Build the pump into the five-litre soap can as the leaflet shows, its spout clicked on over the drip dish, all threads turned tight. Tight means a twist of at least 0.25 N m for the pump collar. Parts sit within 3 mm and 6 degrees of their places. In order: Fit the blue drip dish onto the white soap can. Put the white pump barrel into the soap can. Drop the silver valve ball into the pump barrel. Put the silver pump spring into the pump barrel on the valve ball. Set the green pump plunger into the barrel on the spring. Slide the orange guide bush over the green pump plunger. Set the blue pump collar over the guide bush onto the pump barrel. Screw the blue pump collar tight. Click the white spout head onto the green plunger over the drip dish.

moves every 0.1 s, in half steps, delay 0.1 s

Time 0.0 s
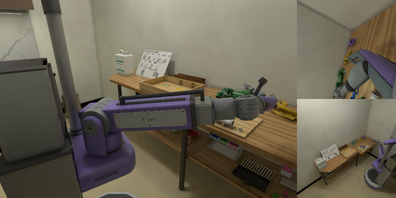C522 R610563419521489597590541485093t515490622i521603619m504605623r487605619l472601598e549564380

hold
R500496500
R500490500e500490500
R498480500e498480502
R498468500e500470500
R498460500e500462500
R500450500e500452500
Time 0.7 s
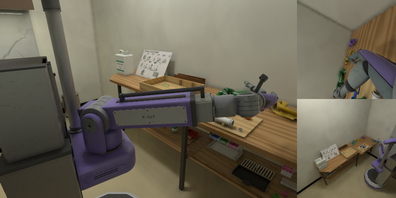C522 R610559419521489597590541485093t515490622i521603619m504605623r487605619l472601598e549560380

R500446500e500448500
R500446500e500448500
R498450500e500452500
R498452500e500454500
R500452498e500452500
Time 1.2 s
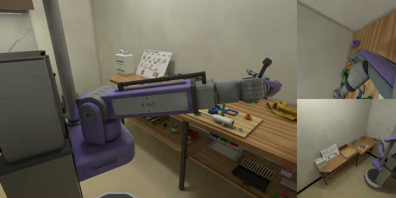C522 R610547419521489597590541485093t515490622i521603619m504605623r487605619l472601598e549548380

R500448498e502450500
R500448500e500448500
R498450500e500452500
R498450500e500452500
R498450500e500452500
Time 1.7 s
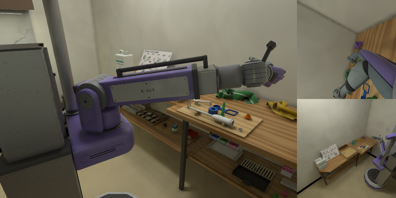C522 R610534419521489597590541485093t515490622i521603619m504605623r487605619l472601598e549536380

R500450500e500450500
R500452500e500452500
R500448500e500450500
R498454500e500456500
R498454500e500456500
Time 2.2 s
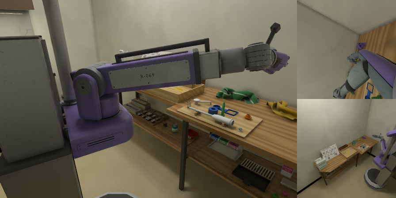C522 R610522419521489597590541485093t515490622i521603619m504605623r487605619l472601598e549524380

R500456500e500456500
R500452500e502454500
R500452500e502454500
R498454500e500454500
R498454500e500454500
